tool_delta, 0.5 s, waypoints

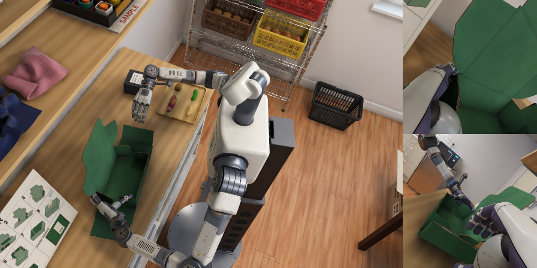R -70 1375 1111, -8 85 -52, -13 -53 -84, 56, tips 15 12 124, 21 82 125, 4 83 125, -13 83 122, -27 84 109. L -162 1444 748, 16 15 98, 99 -7 -15, 96, tips 17 33 110, 21 -125 110, 4 -127 112, -12 -127 108, -29 -121 88. Base. Camera 2366, 12 79 60, 99 -15 0

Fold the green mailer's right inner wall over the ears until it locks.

R500443541476500500501t500500500i500500500m500500500r500500500l500500500 L494499501501500503500t484496500i501500501m500500500r500500500l499499499 B500500500
